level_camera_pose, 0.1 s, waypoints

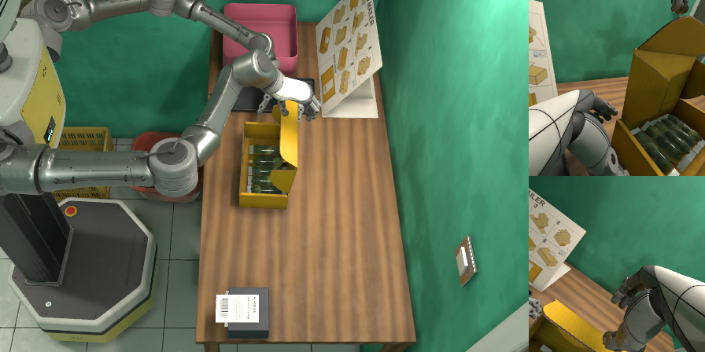R 139 1315 1010, 9 100 1, 100 -9 2, 46, tips 14 20 134, 25 82 136, 7 82 136, -11 82 132. L 99 1535 1154, -22 71 -67, -95 0 30, 104, tips 9 10 133, 25 -112 135, 7 -113 135, -12 -113 132. Base. Camera 2418, 3 85 52, 100 -4 0
R535829503509600501600491502046t500500500i500500500m500500500r500500500 L525884539478571433405500530104t500500500i500500500m500500500r500500500 B500500500

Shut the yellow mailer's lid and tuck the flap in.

R536831516509600500600491500046t500499500m499500499 L524886534479571432404500529104i500500499r500501500 B500500501
